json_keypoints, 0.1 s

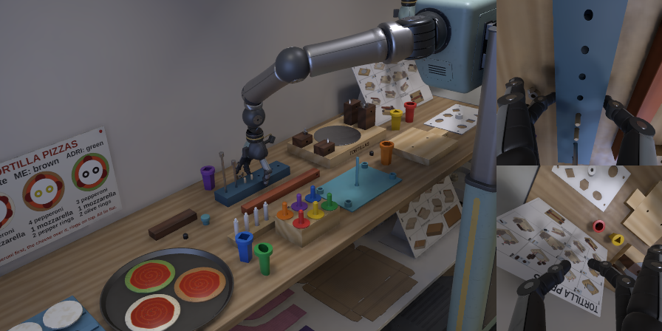R 476 -351 323, 0 0 -100, -64 77 0, 25, tips 0 -22 144, 23 101 131, 0 21 146, -23 98 133. L 501 488 32, 2 1 -100, -100 0 -2, 65, tips 0 43 145, 23 -88 141, 0 -40 147, -23 -85 143. Base. Camera -748 1541 949, 68 -56 -47, -66 -75 -8
{"right": {"points": [476.0, -350.7, 442.7, 490.2, -368.4, 322.7, 461.2, -333.7, 322.6], "thumb": [0.0, -22.1, 144.5], "index": [23.0, 100.8, 130.8], "middle": [0.0, 20.8, 146.4], "ring": [-23.0, 97.8, 133.4]}, "left": {"points": [497.8, 486.4, 152.3, 458.1, 487.4, 31.3, 543.4, 487.7, 33.4], "thumb": [0.0, 43.2, 144.8], "index": [23.0, -87.7, 140.9], "middle": [0.0, -39.9, 146.8], "ring": [-23.0, -85.1, 142.5]}, "base": [0.0, 0.0, 0.000]}

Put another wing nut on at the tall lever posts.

{"right": {"points": [475.9, -350.6, 442.7, 490.4, -368.7, 322.8, 460.9, -333.4, 322.7], "thumb": [0.0, -22.2, 144.7], "index": [23.0, 103.5, 129.0], "middle": [0.0, 21.1, 146.5], "ring": [-23.0, 102.4, 128.7]}, "left": {"points": [497.8, 486.4, 152.1, 457.9, 487.4, 31.1, 543.7, 487.7, 33.3], "thumb": [0.0, 43.4, 144.8], "index": [23.0, -87.6, 140.9], "middle": [0.0, -40.2, 146.6], "ring": [-23.0, -85.7, 142.7]}, "base": [-0.1, 0.1, 0.000]}
